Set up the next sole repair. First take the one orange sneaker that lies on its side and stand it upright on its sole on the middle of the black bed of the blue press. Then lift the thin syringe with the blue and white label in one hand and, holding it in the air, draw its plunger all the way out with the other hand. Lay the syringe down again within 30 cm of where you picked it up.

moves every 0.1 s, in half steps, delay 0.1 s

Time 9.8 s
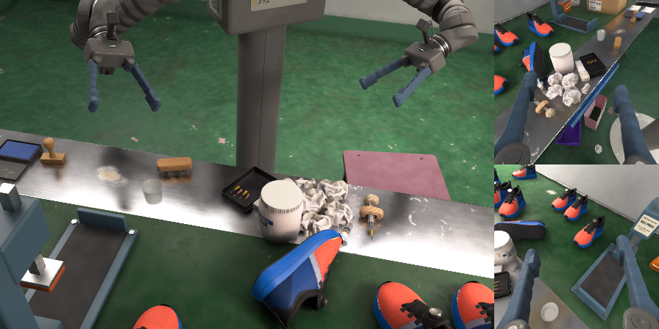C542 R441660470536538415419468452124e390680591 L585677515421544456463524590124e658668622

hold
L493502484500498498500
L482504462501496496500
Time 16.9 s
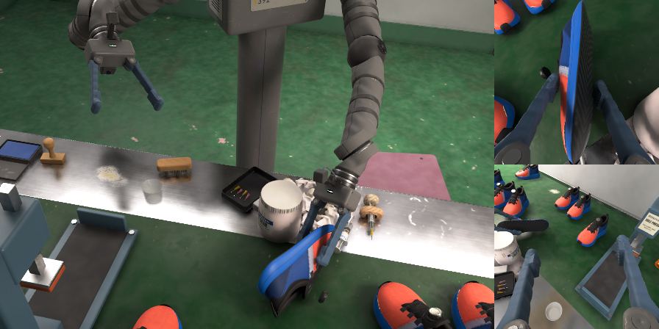C542 R443660470540541418419474447124e389678588 L539722427460564434441538572054e586669550

R538500494525488484500 L486392520496506501500
R540500495527488484500 L484400524494512499490
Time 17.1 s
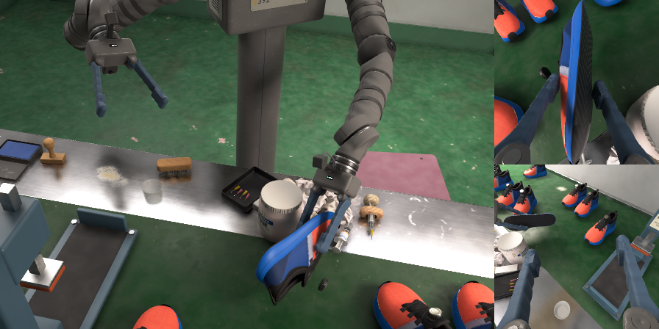C542 R446660469545545423420483443124e387675583 L538713429460564434442538572053e592668550

R541500495527486484500 L483416526488520498500
R541498495527486482500 L483432527484528497500
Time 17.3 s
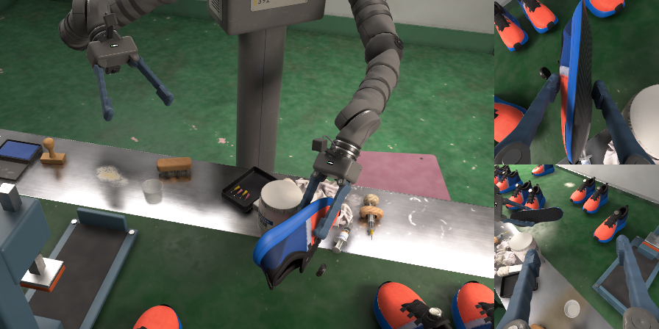C542 R450660469551549429422492438124e385672578 L536705431457562434446541574052e596667551

R541498495525486482500 L485446528480534499500
R541498495527486482500 L485454530480538499500
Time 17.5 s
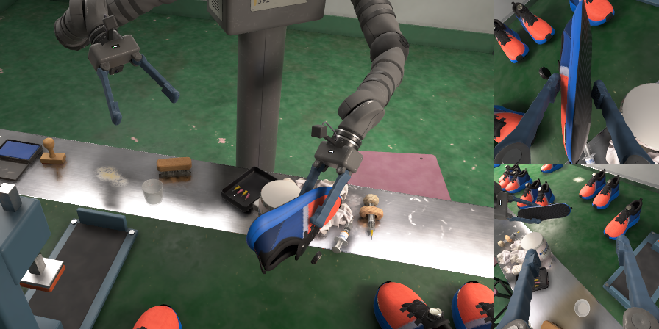C542 R454659468557552436424501435124e384669573 L535700434451559436454545576052e600667552

R541498495527486482500 L485458530478538498500
R539498497527488484500 L484460532478538496500
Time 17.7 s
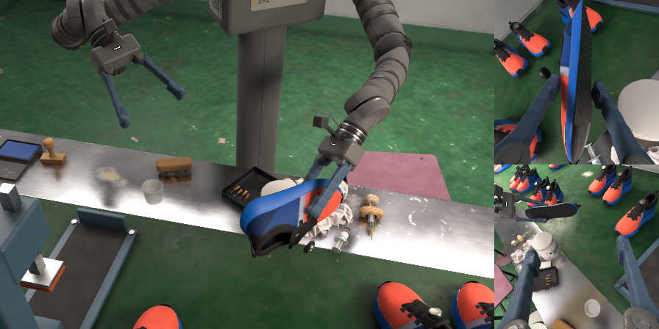C542 R458659468562554443428511432124e383666569 L533696436444555438464551578052e602668553

R539498497525488484500 L484460532478538496500
R539498497525486482500 L484460532478538496490
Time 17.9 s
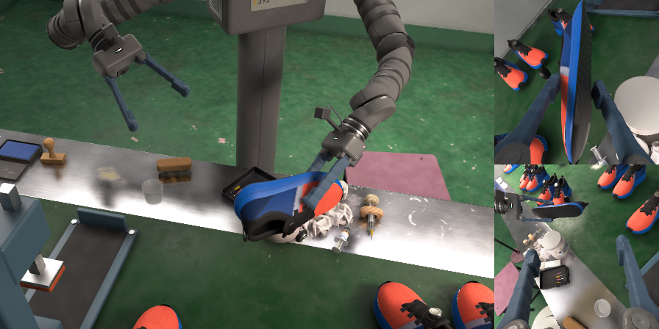C542 R461659468567555450431521431124e383664564 L532692439437552442474557578052e604669554

R541498495527486482500 L484460532478538496500
R541498495527486482500 L484462532478538496500
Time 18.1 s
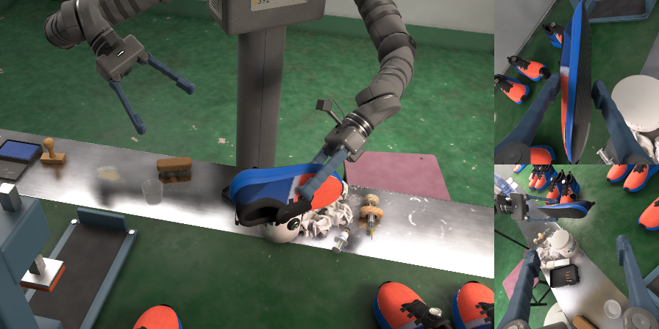C542 R465659467572555458436530430124e383661560 L530689442431549446484562577052e604669554

R541498497527486482500 L484462534478540496500
R539498497525486482500 L484460534478540496500
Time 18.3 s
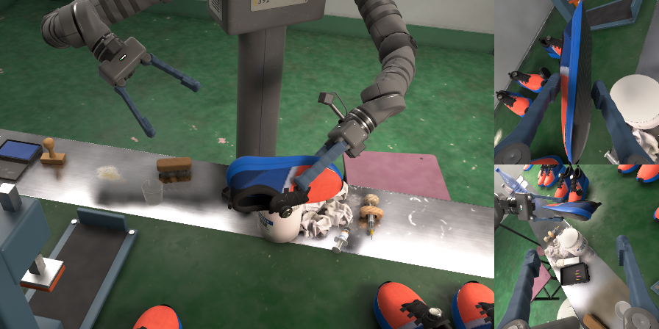C542 R468659467576555464439538430124e383659558 L529686444427547450492566574051e605669554

R539496497525486482500 L484460534478538496500
R541496495525488482500 L486460532478538496500
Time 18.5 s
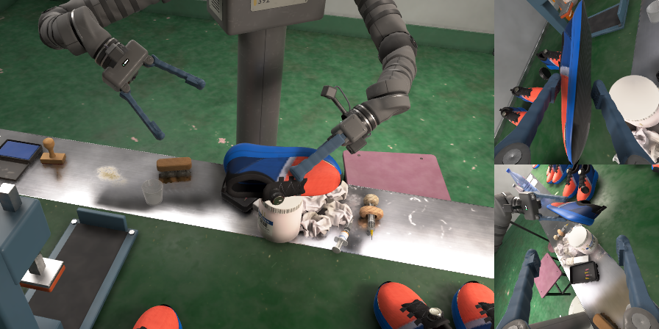C542 R472659466581552474446549431124e383655552 L527682448421545458505573569051e604668554

R541496495527488482500 L486462532478538496500
R541496495527486482500 L486462532478538496500
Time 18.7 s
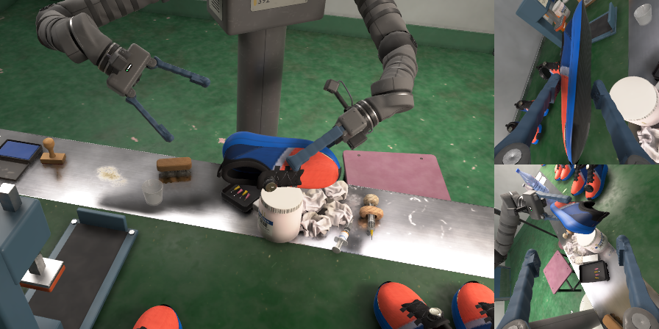C542 R476658466585550482452557434124e384651548 L526678451417543465514577562051e603666553

R539496497527486482500 L486462534478538496500
R537496496525488484500 L486462534478538496500
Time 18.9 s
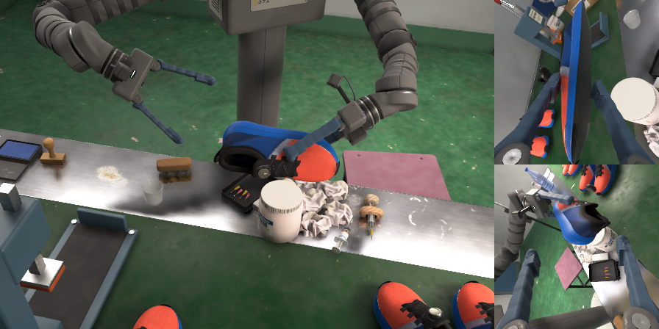C542 R480658466588546490458566437124e384645544 L525675454414542472522581555051e602664551

R531496495523490486500 L489466530480534497500
R527496495521492485500 L487470526484532497500
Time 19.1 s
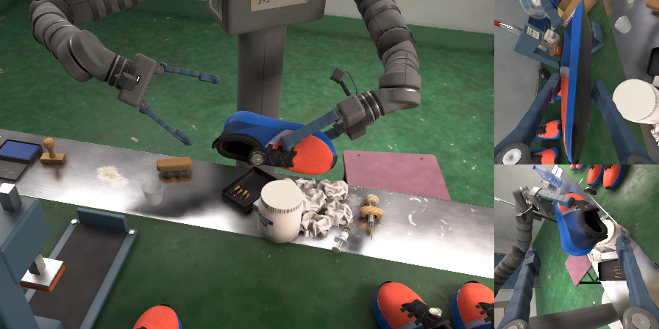C542 R483657465590543497464572441124e385640540 L524672457411542479529584546051e601662550

R527498495521490485500 L490472525484530497500
R531498495521490485500 L489470527482530497500
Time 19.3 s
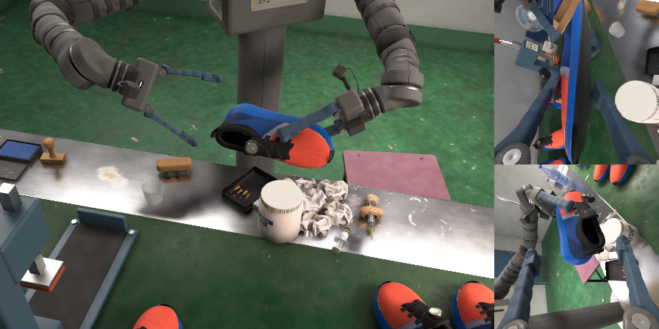C542 R485657465592538502469577445124e387643537 L523669459410542486534586539051e599659548

R535498496522488488500 L489468529482532497500
R533498498520490487500 L489470527484530497500
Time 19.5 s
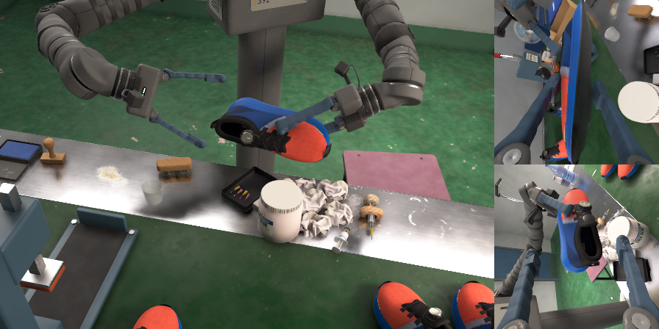C542 R488657464594534508474582449124e391649533 L522667462410542492538587530051e598657547

R525498496516492491500 L492476521488524498500
R514498498509496494500
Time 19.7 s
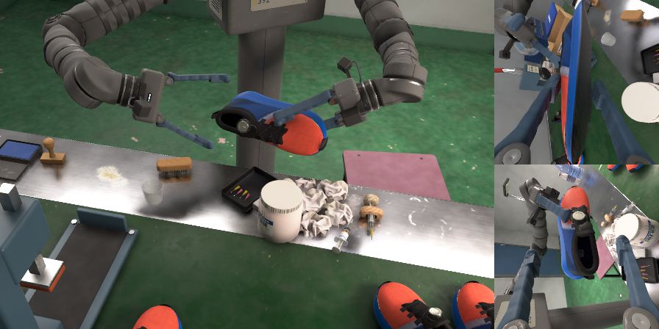C542 R491657464594531512478585453124e393651532 L521665464409542497540588525051e597655546

hold
hold
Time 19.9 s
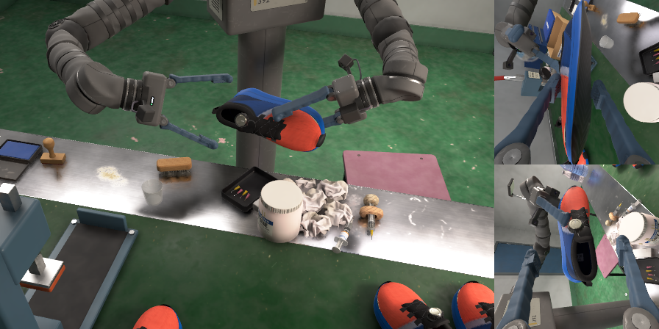C542 R492656464595529514480587455124e395653530 L521664465410543500542588521051e595653545

R500500500500500500500
hold
R504502501502500500500
R517508505506500499500
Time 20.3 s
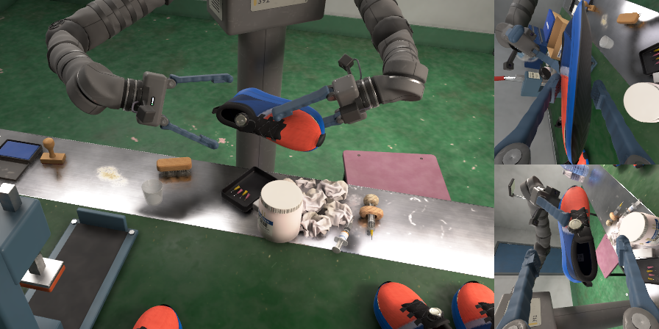C542 R492656464595529514480587455124e395653530 L521664464410543500542588521051e595653545

R535512510511500498500
R552516513513502498500
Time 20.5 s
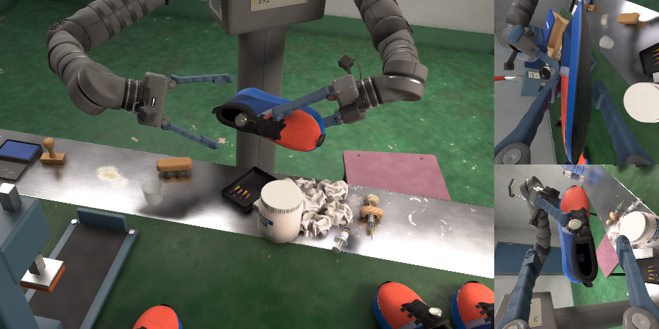C542 R494657465595528514480588457124e396655529 L521664465410543500542588521051e595653545

R564518515513502498500
R573520515509502497500
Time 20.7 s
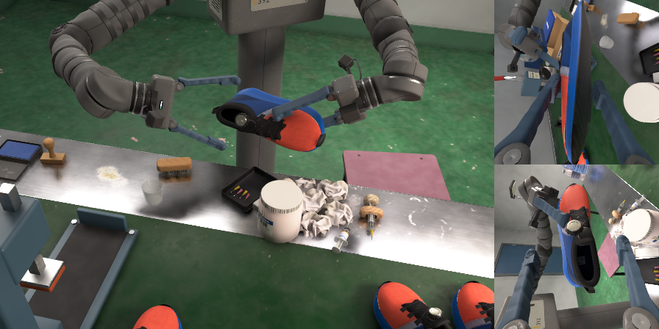C542 R499659466595527515480590461124e398657528 L521664464410543500542588522051e595653545

R575522513 L500498500
R571520512
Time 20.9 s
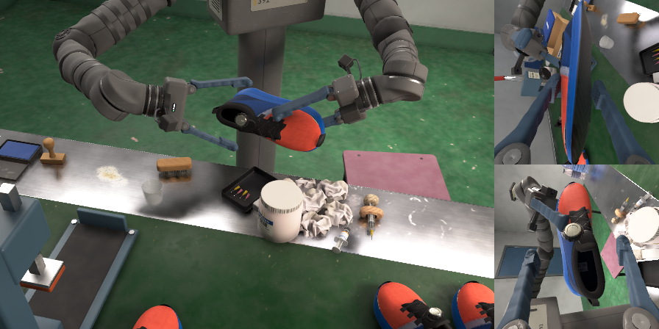C542 R505661467595526515481591463124e401660527 L521664464410543500542588522051e595653545

R561516511500500500460
R548512506500500500460
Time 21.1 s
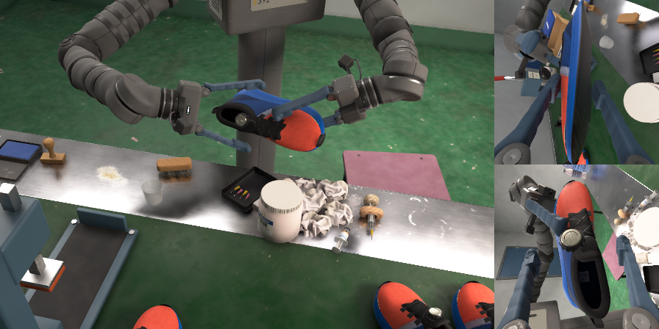C542 R512663468595526515481591463124e404663525 L521664465410543500542588522051e595653545

R533508506500500500460
R518506503
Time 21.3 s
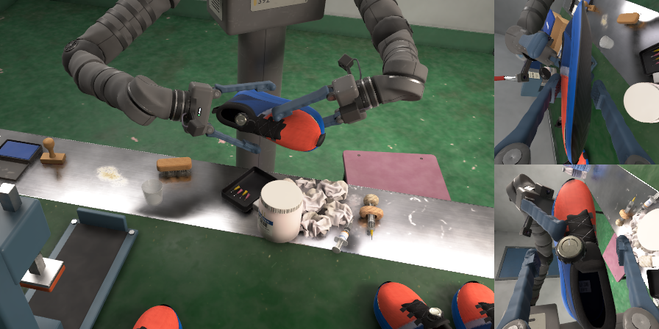C542 R516664469595526516481591463124e405664524 L521664464410543500542588522051e595653545

hold
R500500500500500500460
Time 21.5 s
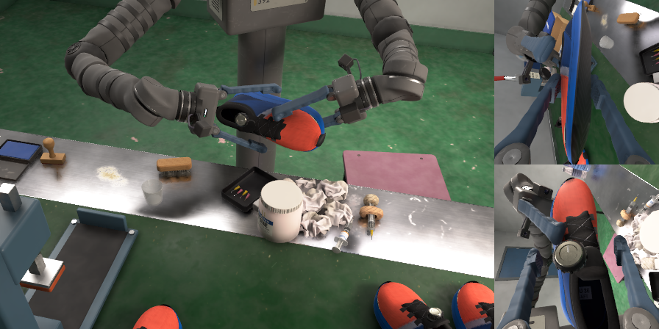C542 R517664469595526515481591463092e406664524 L521664465410543500542588522051e595653545

R500500500500500500460
R500500500500500500460
